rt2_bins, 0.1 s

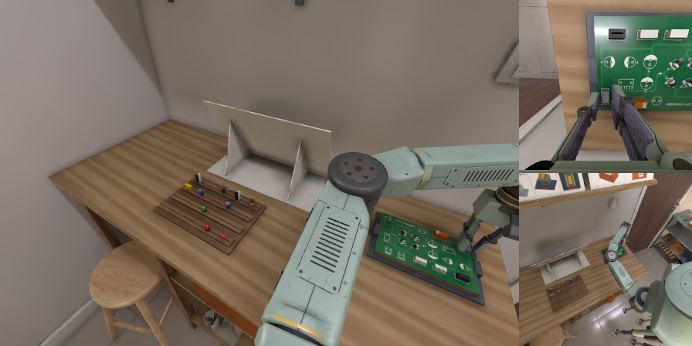R 580 -520 53, 0 0 -100, 49 87 0, 20. Base. Camera 242 1 539, 78 1 -62, 1 -100 0

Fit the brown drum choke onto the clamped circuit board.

0 127 132 143 128 128 130 212 128 128 128
